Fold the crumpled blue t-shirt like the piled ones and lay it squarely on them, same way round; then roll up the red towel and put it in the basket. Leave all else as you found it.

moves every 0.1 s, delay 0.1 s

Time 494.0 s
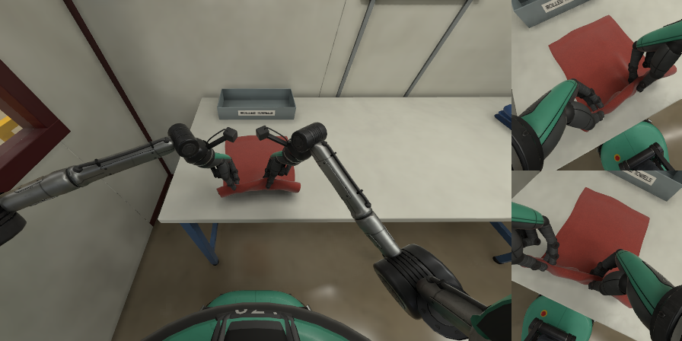C550 R511620336469586460495540591000t516537626i527552626m509553626r490543556l478542551e573596266 L484619332535585459491460409002t516462623i523445624m506444624r490457556l478458551e397562277 E500546

R501507497496504499500 L500506497496499499500
R501505498498503499500i494487495 L500505498497499500500
R500502499499501500500 L500502499499499500500
hold
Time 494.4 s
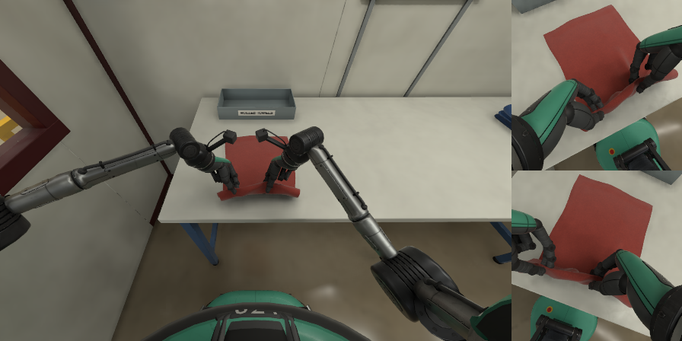C550 R511623334467584458501545589000t515537626i526552626m509553626r490543556l478542551e572597265 L484622331537582455492455411002t516462623i523445624m506444624r490457556l478458551e398563277 E500546

hold
Ri495486494
hold
R500500499503500500500 L500500499502500500500
R500501498506500500500 L500501498505501500500
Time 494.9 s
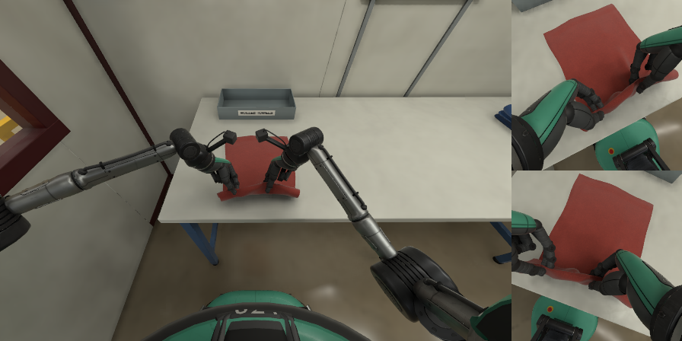C550 R511623334467584458501545589000t515537626i527551626m509553626r490543556l478542551e572597265 L484622331537582456493455411002t516462624i523445624m506444624r490457556l478458551e398563276 E500546

R501503496508499501500 L500502496508501500500
R501504496511498501500 L499502496510501500500
R500505495514498501500 L500502496511501500500
R500505494515498501500 L500503495512501499500
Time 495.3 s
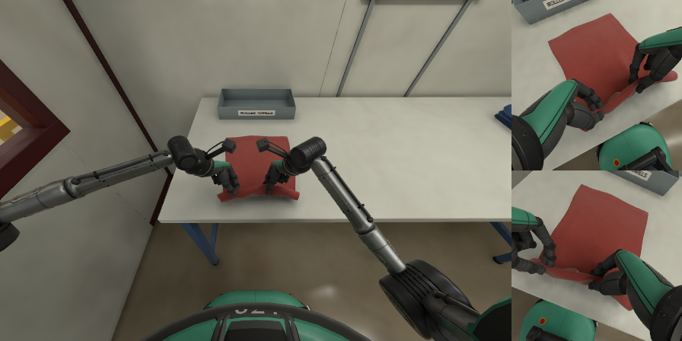C550 R511625333467589469499532595000t516537626i527551626m509554626r490543556l478542551e575599260 L484623330536587466491466406002t516461623i523444625m506444624r490457556l478458551e395564274 E500546

R500505494515498501500 L500503495513501499500m499509496
R500505494516498501500 L500503495513501500500
R500505493516498502500 L500503496513501500500
R500506493515497502500 L500504496512500499500
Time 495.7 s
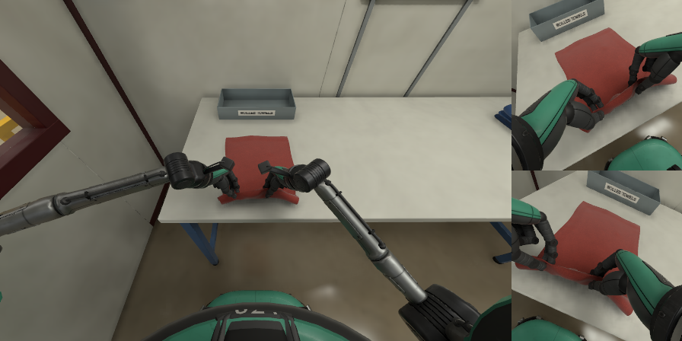C550 R511627332466593490496509599000t516538626i527552626m509554627r490543556l478542551e581601249 L484625328536591482490485402002t516461623i523444625m506444624r490457556l478458551e392565269 E500546

R501506494514497502500 L500504495511500499500
R500505495512498502500e512499481 L500503496509500499500
R500503496509499501500 L500502497507500500500
R500502497506499500500 L501501498505500500500e498500497
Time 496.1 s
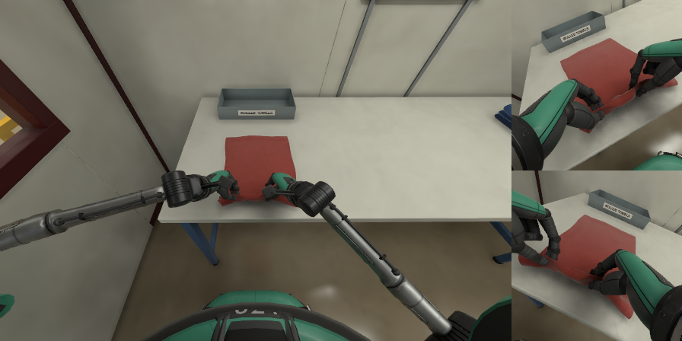C550 R511629330464593506492490599000t516538626i527552626m509554627r490543556l478542551e586601240 L484626327537593496490500401002t516461623i523444625m505443625r490457556l478458551e390566264 E500546

hold
R500501499501500501500
hold
R500500500
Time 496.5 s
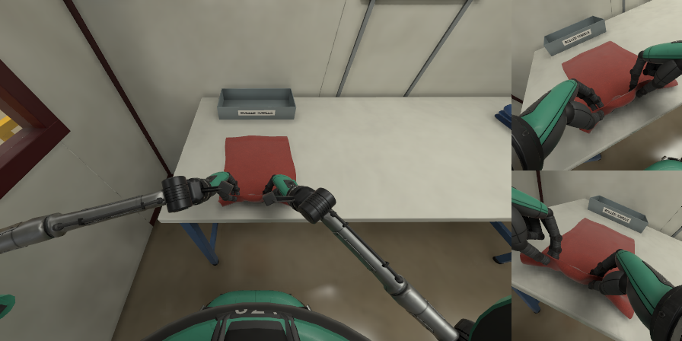C550 R511630329463592510492486599000t516538626i527552626m509554627r490543556l478542551e587600237 L484626327537593499490503401002t516461623i523444625m505443625r490457556l478458551e390566263 E500546

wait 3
Rt501526490i494490496m497489494r500500501l500500501 L500500500
Rt500508496i497501499m498502497r500499504
Rt499487499i498518500m499516499r500498508l501498504
Rt500479498i500521499m499520499r500499505l501497507
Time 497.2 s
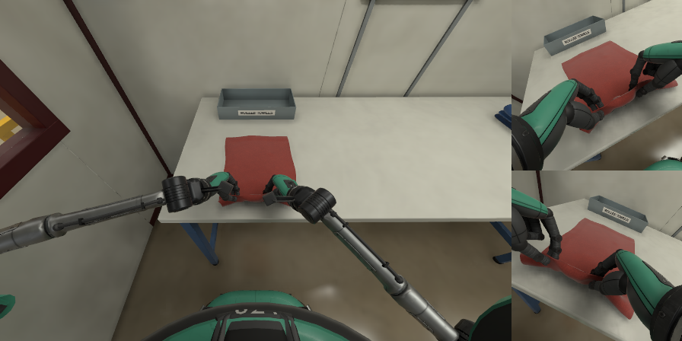C550 R511630329463592510492486599001t515538626i525554627m508555626r490542557l478542552e587600237 L484626327537593499490503401002t516461623i523444625m505443625r490457556l478458551e390567263 E500546

Rt500477499i499521499m499519500 Li499511496
Rt500488499i499510499m499509500r500500502
Rt500497500l500500502
hold
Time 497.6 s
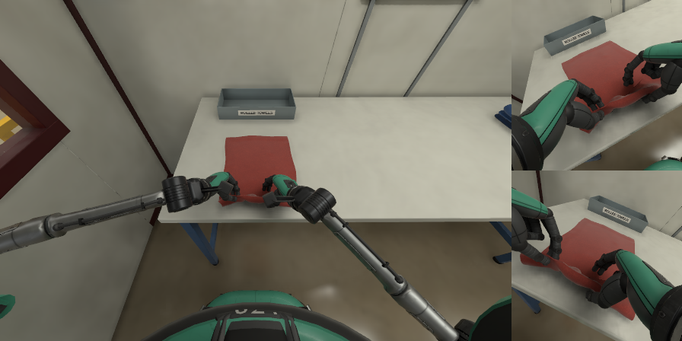C550 R511630329463592510492486599044t515517624i524577625m506576625r490541563l479539558e587600237 L484626327537593499490503401002t516461623i524444625m505443625r490457556l478458551e390567263 E500546

Ri500499500r500500502
hold
R500499500r500499501
Rr500499501
R500498500
hold
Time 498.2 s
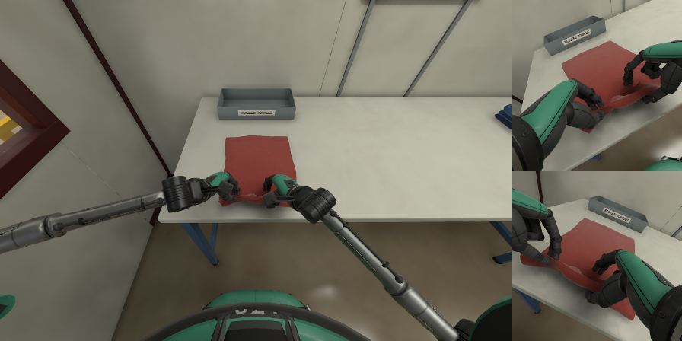C550 R511629329463592510492486599044t515517625i524576625m506577625r490540566l478539559e587600237 L484626327537593499490503401002t516461623i524444625m505443625r490457556l478458551e390567263 E500546

R501498500500500499500
R501497500
R501493501500500499500
R501489501499500498500
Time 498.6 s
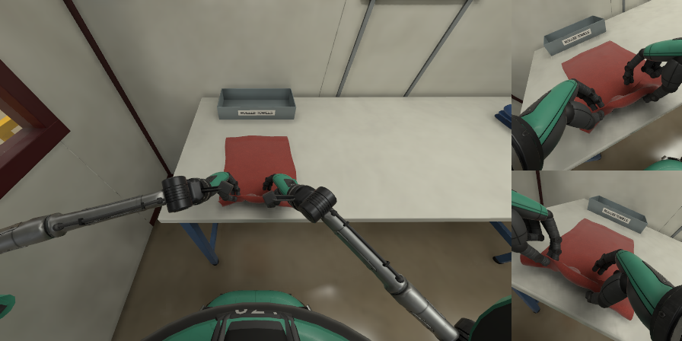C550 R511628329464593510492486599044t515517625i524576625m506577625r490540566l478539559e587600237 L484626327537593499490503401002t516461623i524444625m505443625r490457556l478458551e390567263 E500546

R503489501499500497500
R507490502499500496500
R511493502499500495500
R513495502499501494500
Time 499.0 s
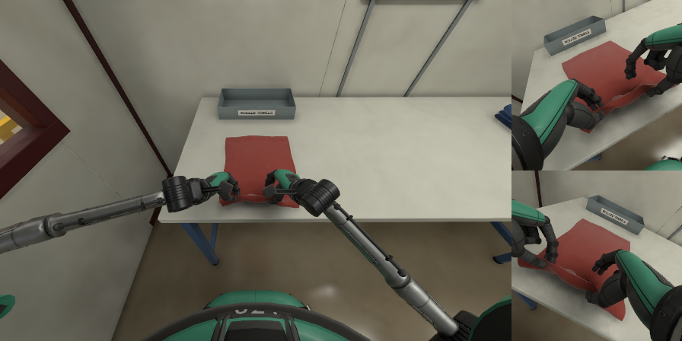C550 R513624330468594509491488599044t515517625i524576625m506577625r490540566l478539559e588600240 L484626327537593499490503401002t516461623i524444625m505443625r490457556l478458551e390567263 E500546

R514498502500501494500
R515499502500501494500
R514500501500501494500
R514501500500501494500
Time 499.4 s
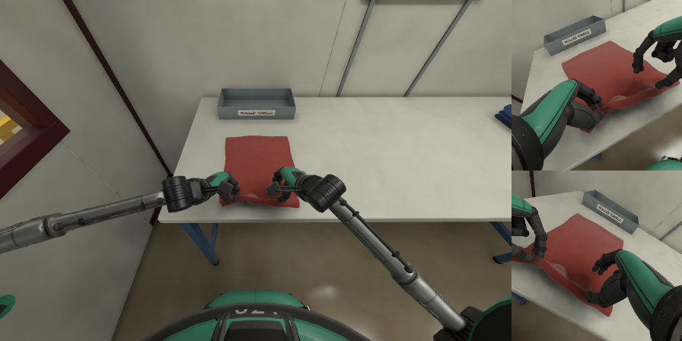C550 R520623331477597509492489599044t515517625i524576625m506577625r490540566l478539559e590599241 L484626327537593499490503401002t516461623i524444625m505443625r490457556l478458551e390567263 E500546

R512502500500501494500
R510503500500502495500
R508503500500501496500
R507502499500501497500
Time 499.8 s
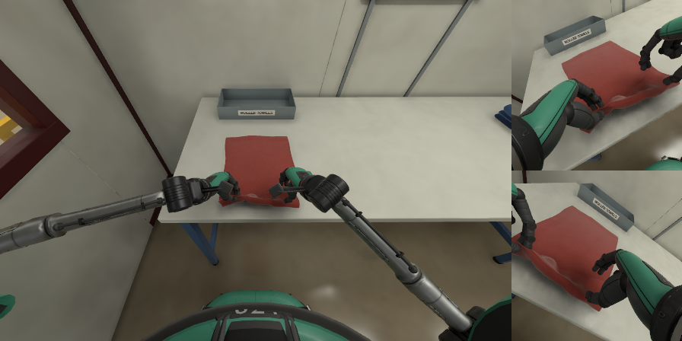C550 R525625331485598509493490599044t515517625i524576625m506577625r490540566l478539559e592598241 L484626327537593499490503401002t516461623i524444625m505443625r490457556l478458551e390567263 E500546

R504501499500501498500
hold
hold
hold
R499500499t500501500
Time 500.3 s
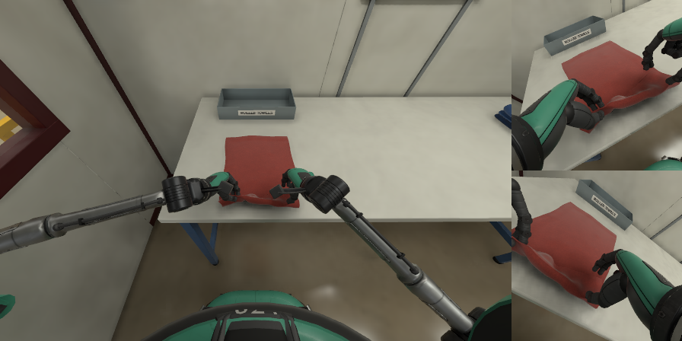C550 R527625331487599509493490599044t515517625i524576625m506577625r490540566l478539559e592597241 L484626327537593499490503401002t516461623i524444625m505443625r490457556l478458551e390567263 E500546

R498500497501499500500t500507499i500497500m500497499r500500499l500500499
R496501494501499501500t500502500i500498500m500498500r499500500l501500500
R495502492501500502500t500505500i500498500m500497500
R494503491501500502500t501512498i499494499m500494499r500501498l500501498
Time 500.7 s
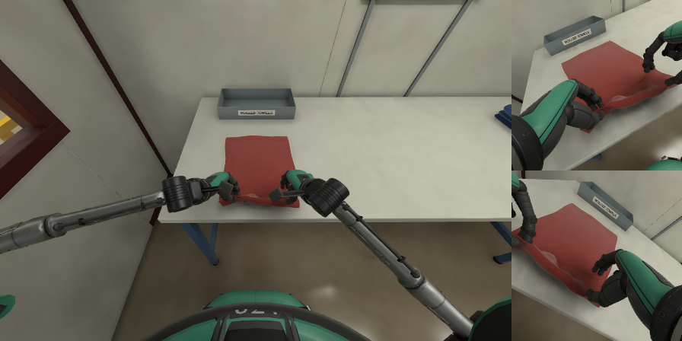C550 R525626329486599510493489599038t515521624i524574625m506575625r490540566l479539559e592597240 L484626327537593499490503401002t516461623i524444625m505443625r490457556l478458551e390567263 E500546

R494504491501500502500t500501500i500499500m500499500r500501500l500500501
R495506494t499496500m500500501r500500501l500500501
R497508497t499493501
R498509499
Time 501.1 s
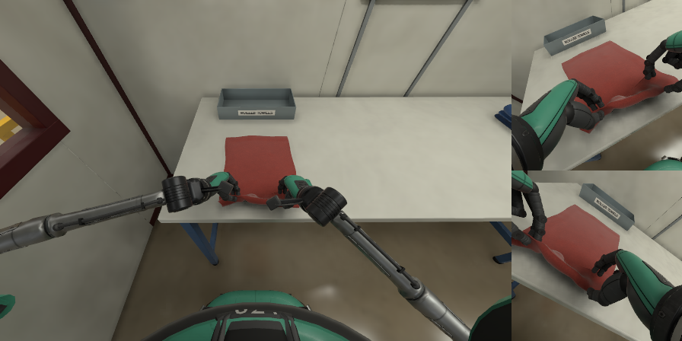C550 R523628326484598511493488599034t515523624i524572625m506572626r490540566l479539560e592598236 L484626327537593499490503401002t516461623i524444625m505443625r490457556l478458551e390567263 E500546

R499509500
R500508500
R500505500
hold
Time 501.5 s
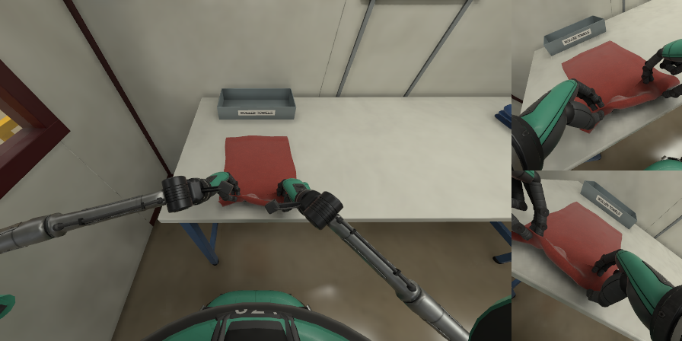C550 R523631326484598511493488599036t515521624i524572625m506572626r490540566l479539560e591598235 L484626327537593499490503401002t516461623i524444625m505443625r490457556l478458551e390567263 E500546

Rm500500499
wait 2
R500500501499500500500t500503500i500498500m500497500
R500500503497499500500t500505500i500496500m500496500
R500499504496499500500t500505500i500496500m500496500
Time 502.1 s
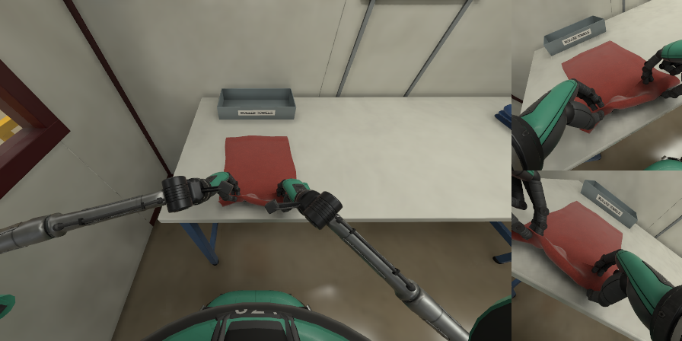C550 R523632326484598510493489599034t515523624i524571625m506571625r490540566l479539560e591599235 L484626327537593499490503401002t516461623i524444625m505443625r490457556l478458551e390567263 E500546

R500499504495500500500t500505500i500496500m500496500
R500499504495500500500t500504500i500496500m500496500
R500499503495500500500t500501500i500500501m500500501
R500500502t501509498i499496499m500496499r500500498l500500499
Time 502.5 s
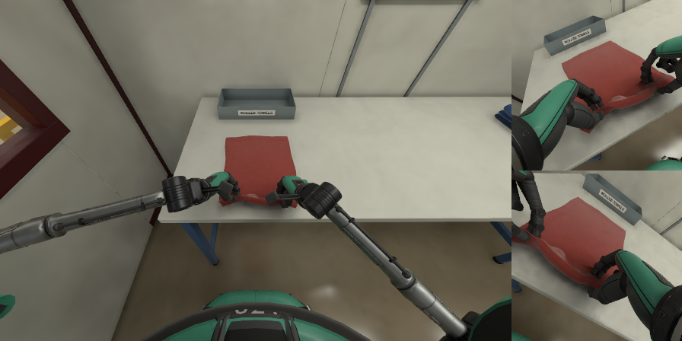C550 R523631328484599503492495600023t515528624i524566625m506566625r490540566l479539560e590599239 L484626327537593499490503401002t516461623i524444625m505443625r490457556l478458551e390567263 E500546

R500500501498500500500t502518495i499491498m500492498r500500497l501500497
Rt502521493i499489497m499491497r500500497
Rt501513496r500500497l501501497
R500500500t500504499i500496499m500497499r500500497
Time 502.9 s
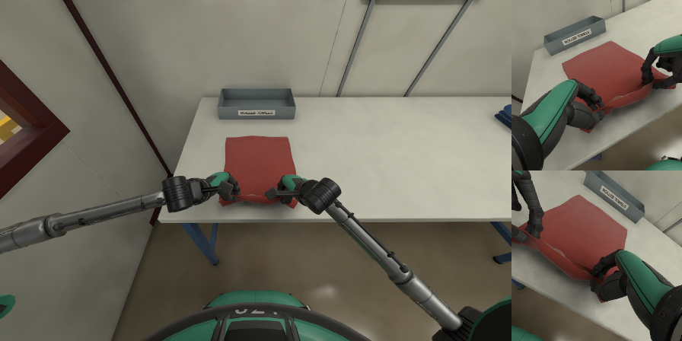C550 R523631328484599501492498600004t516542621i523561624m506560623r490540563l479539557e590599241 L484626327537593499490503401002t516461623i524444625m505443625r490457556l478458551e390567263 E500546

Rt500500501i500498499m500499500r500500497l500500498
Ri500497499m500498500r500500497l500500498
Rt500508497i499493498m500494498l500500498
R500500501t501514494i499491498m500492497r500501497l500501498
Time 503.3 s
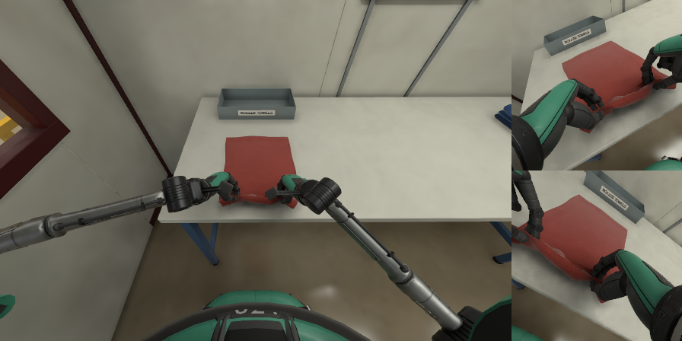C550 R523631328484599501492498600005t516540622i524560624m506560624r490540560l479540554e590599241 L484626327537593499490503401002t516461623i524444625m505443625r490457556l478458551e390567263 E500546

R500500502t501514494m500492497l500501498
R500500502t501514494
R500500502t501515494i498492497r500501499l500501498
Ri498491497m499492497
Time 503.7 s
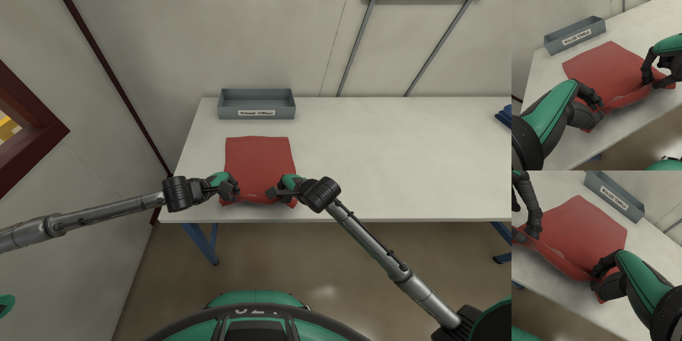C550 R523631329484599500492498600003t516541622i524558624m506558624r490541557l478541552e589599242 L484626327537593499490503401002t516461623i524444625m505443625r490457556l478458551e390567263 E500546

Rr500501499
Rt501516494r500501499
hold
Ri499491497m500492497r499501499
Ri499490497
Rt501517493m500491496
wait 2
R500499501498500500500t501518493 L500499500499500501500
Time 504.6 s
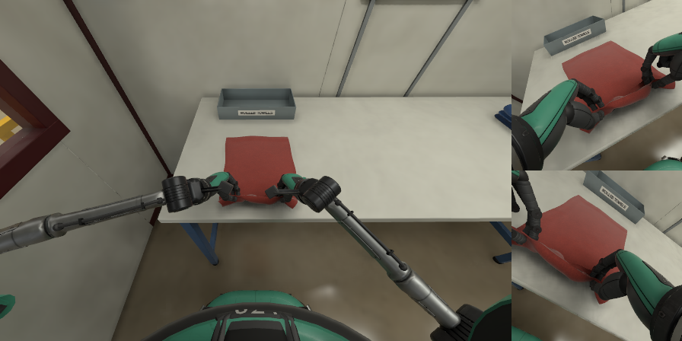C550 R523631329484599501492498600002t516540623i524558625m506558624r489543556l478542551e589599242 L484626327537593499490503401002t516461623i524444625m505443625r490457556l478458551e390567263 E500546

R500497501496501501500m499491496 L500497501497500502500
R500494501494501502500i498490496 L500496501494499503500
R501491502493501502500 L500494502492499504500
R501489502491500502500i498489496m500491496 L501494502491499504500i497510496
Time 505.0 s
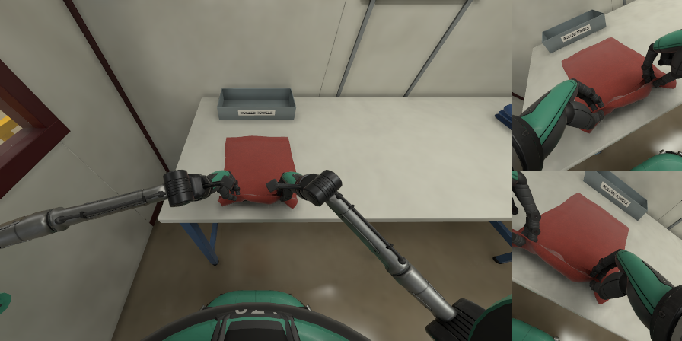C550 R523629329482598494493505600002t516541623i524558625m506557624r489543556l478542551e589599244 L484625327534594493490496401002t516461623i524444625m505443625r490457556l478458551e390566265 E500546

R501489502490500502500 L501493502490499505500
R500490502489501502500 L501494502489500504500
R500491502488501501500t501519492m499491496 L500495503489500504500
R500492502488501501500 L500495502489499503500t502480492
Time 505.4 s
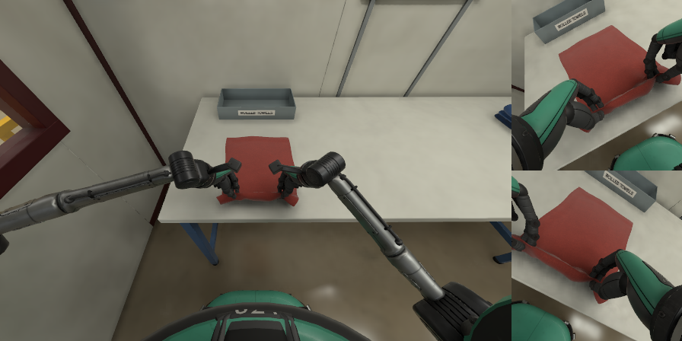C550 R523625329480596479494520598002t516540623i524557625m507557624r489543556l478542551e586598250 L484623328529594479492481402002t516461623i523444625m505444624r490457556l478458551e393564270 E500546

R501493502489501501500m499491496 L500495502489499503500
R501494502490501501500 L500496503489499503500
R501495502491501500500 L501497502491499502500
R500496502493501500500 L500497501493500502500i498510496
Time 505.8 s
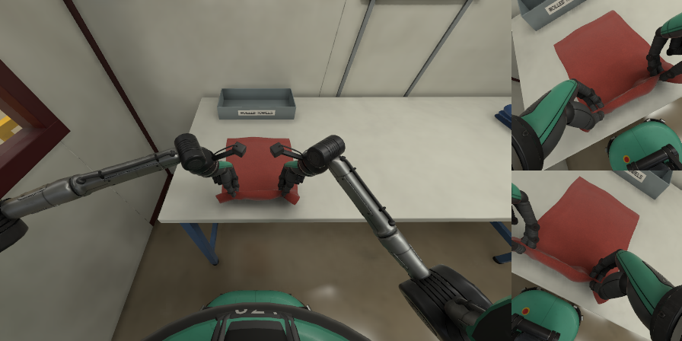C550 R523622330478591465495535594002t516540623i524557625m506556624r489543556l478542551e583597257 L484621328525590465495465406002t516462624i523445625m505444624r490457556l478458551e397564276 E500546

R500497501495501500500 L500498500495500501500m500509496
R500498500497500500500
L500499500
R500499500
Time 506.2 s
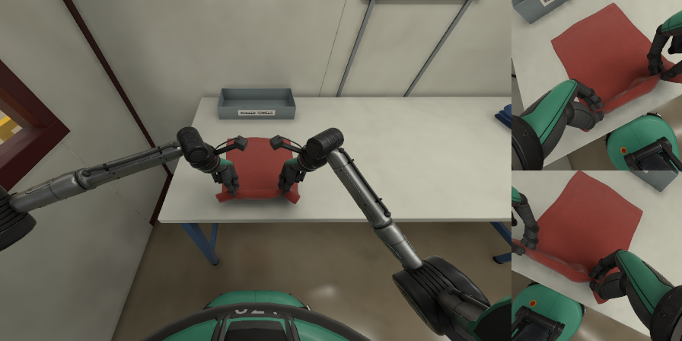C550 R523621330478589459495541591002t516540623i524557625m506556624r489543556l478542551e581596261 L484620328524588460495460409002t516462624i523445625m506444624r490457556l478458551e399563278 E500546

hold
R500500500501500500500
R500501499503500500500 L500501499502500500500
R500502498505500500500 L500501499504500500500
R500504498508500499500 L500502498507501500500
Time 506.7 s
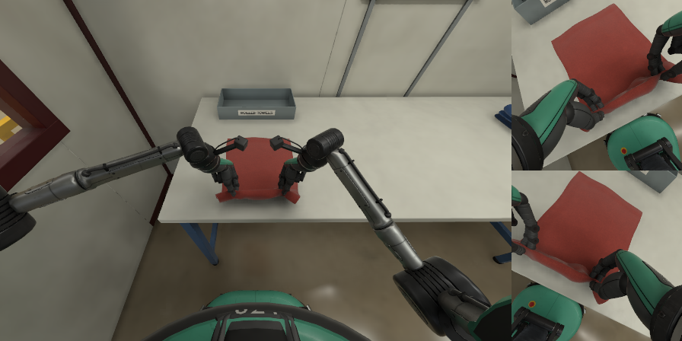C550 R523621330478589461495539592002t516540623i524557625m506556624r489543556l478542551e581597260 L484620328524589461495461408002t516462624i523445625m506444624r490457556l478458551e399563277 E500546

R500506498511500499500 L500503498509501500500
R500508497513499499500e513502482 L501504497510501500500
R500509497514499498500m499491496 L501504498512501500500
R500510497514499497500 L500505498512501500500e493501492
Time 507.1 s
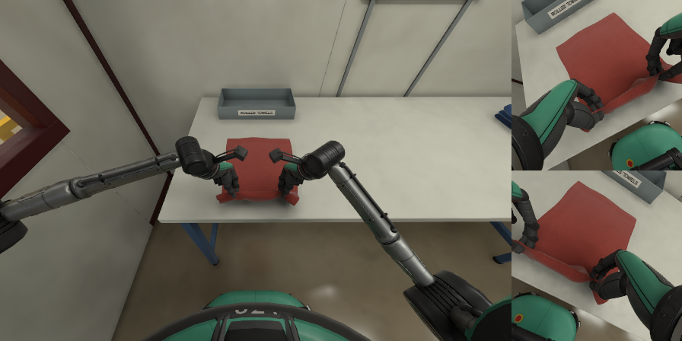C550 R523624330479594474495525597002t516540623i524557625m506556624r489543556l478542551e585598254 L484622328524593472494472404002t516462624i523445625m506444624r490457556l478458551e397564275 E500546

R499510497514499497500 L500506497511501500500e495501492
R499509497513499497500 L500506498511501501500e496503493
R499507498511499497500 L501505498509501501500i498511496
R499507498508499498500 L501504498507501501500
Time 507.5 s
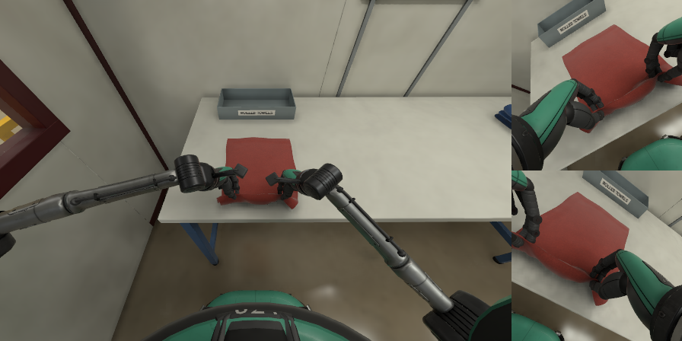C550 R523628329484598494494505600001t516540623i524557625m506556625r489543556l478542551e589598246 L484624328523597488493489401002t516461624i523444625m506444625r490457556l478458551e395565272 E500546

R500505499506499499500 L500502499505501500500t502479491
L500501499m499510495
L500500499501500500500
L500500500
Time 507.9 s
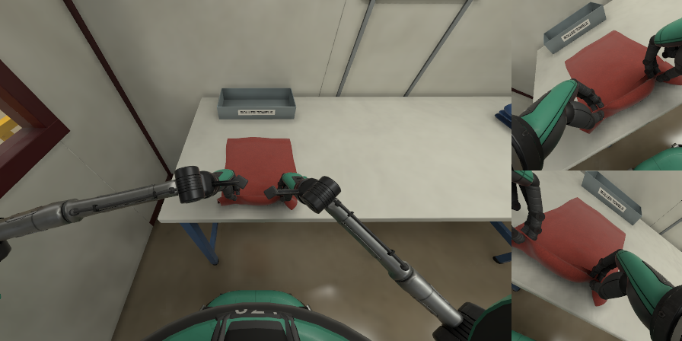C550 R523630329486599503493496600001t516541623i524558625m506556625r489543556l478542551e590598242 L484625327522597494491496400002t516461624i523444625m506444625r490457556l478458551e394566270 E500546

R500501500 Lm500510495
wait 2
Rt501516494i498491497m500493497r500500501l500500501
Rt500502498i499501499m501503499r500499504l500500503
R500500500t499485501i500512500m501513500r501498508l500499505
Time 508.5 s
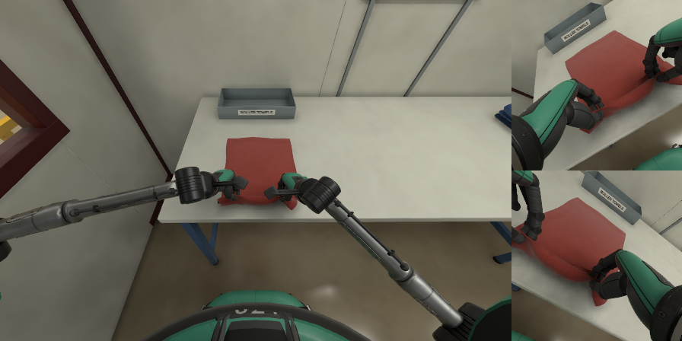C550 R523630329486599503493496600001t516541623i524558625m506556625r489543556l478542551e590598242 L484625327522597495491497400002t516461624i523444625m506444625r490457556l478458551e394566270 E500546

Rt499480501i500515500m500516500r500499506l501498504
Rt499479501i500514500m500516501r500500503l501499503
Rt499490501i500506501m500508501r500500502l500500502
Ri500501500m500502500r500500502l500500502
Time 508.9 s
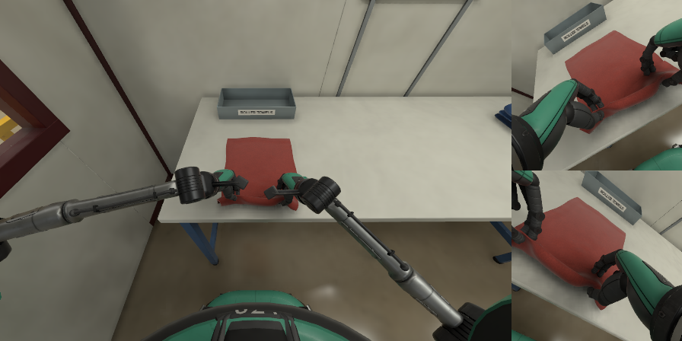C550 R523630329486599503493496600034t515523624i524572625m506572625r490541563l478540556e590598242 L484625327522597495491497400002t516461624i523444625m506444625r490457556l478458551e394566270 E500546

Rm500499500r500500502
Rt500501500l501500501
R500499500r500499501l501500501
R500498500
R500498500l500499501
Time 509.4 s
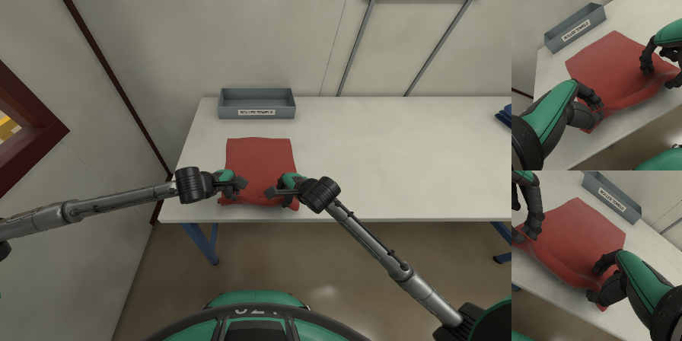C550 R523630329486599503493496600039t515520625i524573625m506574625r490540566l479540558e590598242 L484625327522597495491497400002t516461624i523444625m506444625r490457556l478458551e394566270 E500546

R500498500
R500498500501500499500
R501496499502500499500
R501494498502500499500
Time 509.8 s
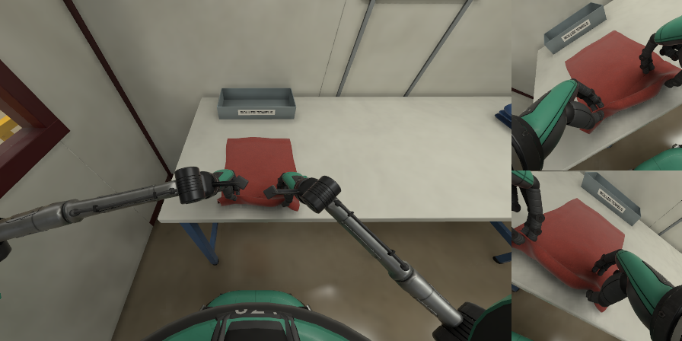C550 R523629329486599504493495600039t515520625i524573625m506574625r490540566l478539559e590598242 L484625327522597495491497400002t516461624i523444625m506444625r490457556l478458551e394566270 E500546

R502492497502500499500
R504492497502500498500
R508494497503501498500
R510497497503501498500
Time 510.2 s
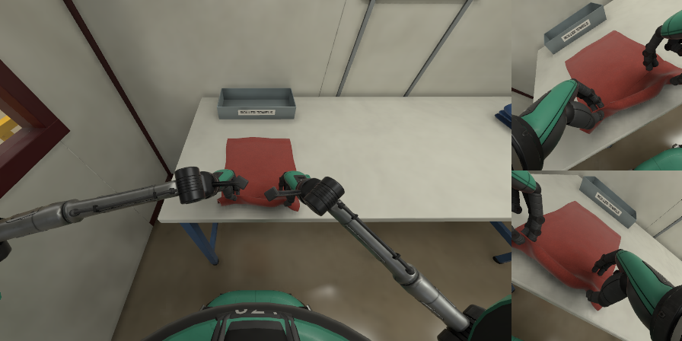C550 R524626328488599507493492599039t515520625i524573625m506574625r490540566l478539559e591598241 L484625327522597495491497400002t516461624i523444625m506444625r490457556l478458551e394566270 E500546

R511500497503501497500
R509500497
R508500497502501498500
R506500498
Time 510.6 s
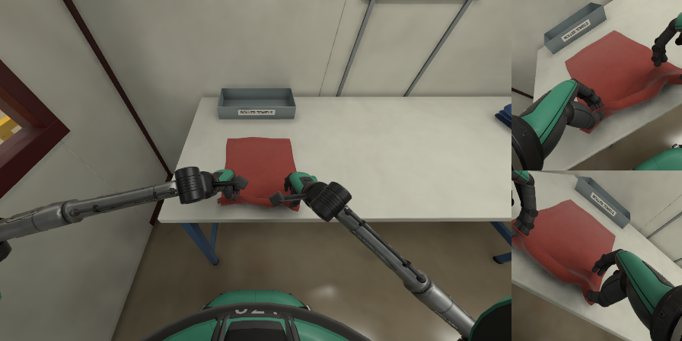C550 R529626327491599511494489599039t515520625i524573625m506574625r490540566l478539559e594596238 L484625327522597495491497400002t516461624i523444625m506444625r490457556l478458551e394566270 E500546

R503500499
hold
hold
R500500499t500497499i500503500m500502500
R500501497i500504500m500503500
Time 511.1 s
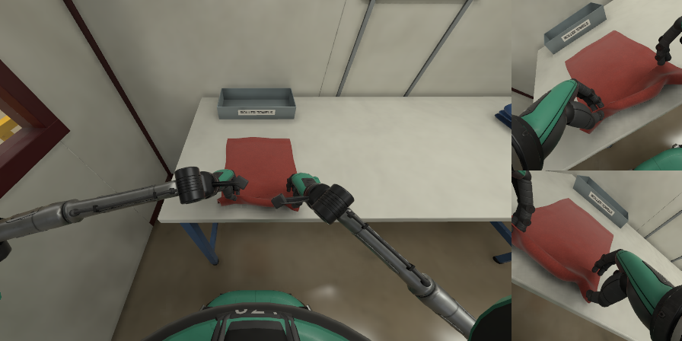C550 R530626327492599512495488599039t515520625i524573625m506574625r490540566l478539559e595596237 L484625327522597495491497400002t516461624i523444625m506444625r490457556l478458551e394566270 E500546

R500503495499500501500t500497500
R500505495
R500506496499500501500
R499508497498500500500
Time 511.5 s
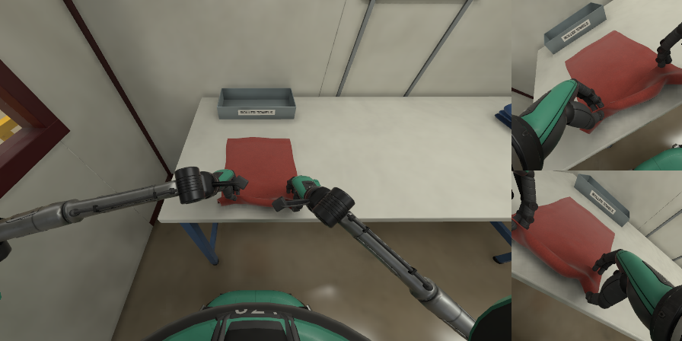C550 R530627325491599511495489599045t515517624i524577625m506577625r490540566l478539559e596596236 L484625327522597495491497400002t516461624i523444625m506444625r490457556l478458551e394566270 E500546

R499508499
R500507500499500500500
R500506500
R500504500
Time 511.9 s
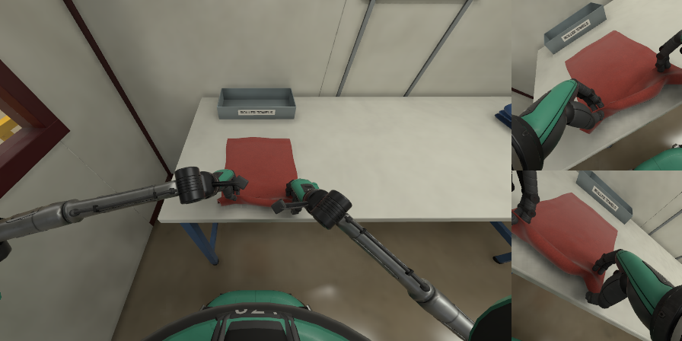C550 R530631324491599509495491599045t515516624i524577625m506577625r490540566l478539559e596596235 L484625327522597495491497400002t516461624i523444625m506444625r490457556l478458551e394566270 E500546

hold
hold
hold
R500500502498500500500t500507500i500495500m500495500
R499500504497500501500t500512500i500489500m500489500
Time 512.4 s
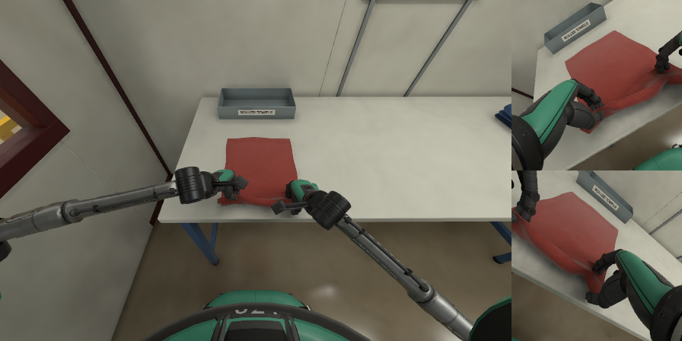C550 R530631324491599509495491599045t515516624i524577625m506577625r490540566l478539559e595596235 L484625327522597495491497400002t516461624i523444625m506444625r490457556l478458551e394566270 E500546

R499499505496500501500t500512500i500488500m500489500
R500499504496500500500t501505499i500498500m500498500
R500499504495500499500t501514496i499494498m500494498r500500498l501500498
R500499504495500500500t502521493i499490497m500490496r500500497
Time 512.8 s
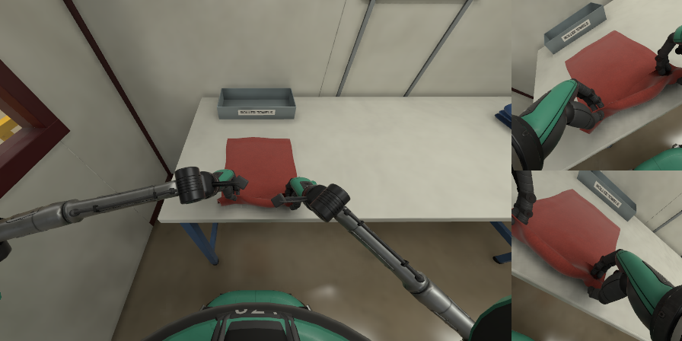C550 R530631326491600504495496600024t515528624i524567625m506567625r490540566l478539559e594597238 L484625327522597495491497400002t516461624i523444625m506444625r490457556l478458551e394566270 E500546

R500500504496500500500t502520494r500500497l501501497
R500500504r500500497
R500499503499500500500t501508497i499495499m499496499r500500497l500500498
Rt500505499i499496500m499497500r500500497l500500498
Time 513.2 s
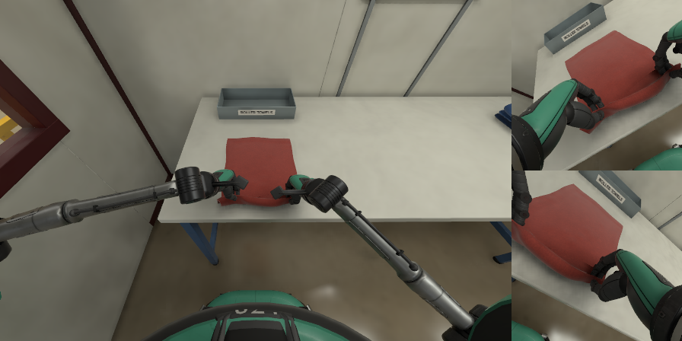C550 R530631327491600498495501600004t516542621i524561624m506561622r490540563l479540556e593597242 L484625327522597495491497400002t516461624i523444625m506444625r490457556l478458551e394566270 E500546

R500500501t500502500i499497500m500498501r500500497l500500498
Rt500500501i500498500r500501497l500501498
Rt500499501m500499500l500501498
Rt500498501i500499500
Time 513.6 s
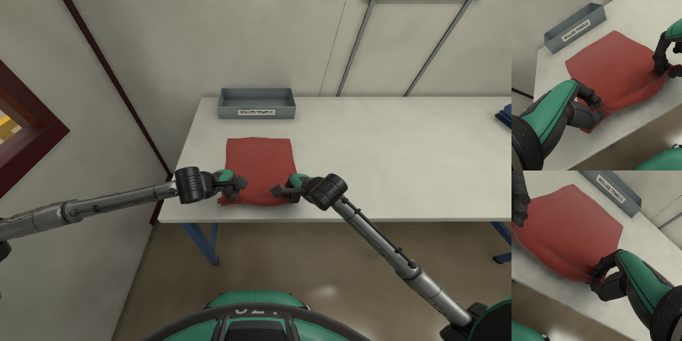C550 R530631328491600498495502600005t516540622i523561625m506560624r490540559l478540553e592597242 L484625327522597495491497400002t516461624i523444625m506444625r490457556l478458551e394566270 E500546

Rt499498501m500500501r500502500
Rt499497501m500501501r500501501l500500502
Ri500500501r500500503l501499503
Rr500499503
Rr500499503l501499502
